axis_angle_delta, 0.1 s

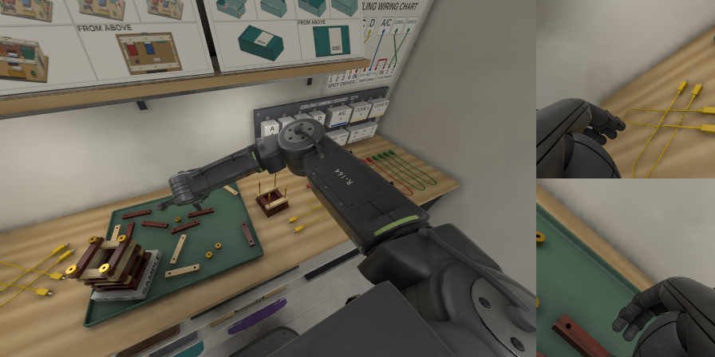R 575 21 63, -1 -1 -100, 99 -12 -1, 21, tips 13 22 104, 20 56 105, 6 56 105, -8 34 56, -18 33 50. L 402 521 203, 0 0 -100, -97 -26 0, 81, tips 13 10 103, 18 -89 104, 3 -90 105, -11 -90 102, -24 -88 86. Base. Head -25 44. Camera 128 -32 561, 65 -31 -69, -42 -91 0

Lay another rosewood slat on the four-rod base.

right position: 0.8 2.1 -0.8; rotation: 0.21 -0.63 -0.75 1.0; gripper: 2.1; thumb: 0.0 0.0 0.0; middle: 0.0 0.0 0.0; ring: 0.0 0.0 0.0; little: 0.0 0.0 0.0
left position: 0.0 0.0 0.0; rotation: -0.86 -0.47 -0.19 0.1; thumb: 0.0 0.0 0.0
base: 0.0 0.0 0.0
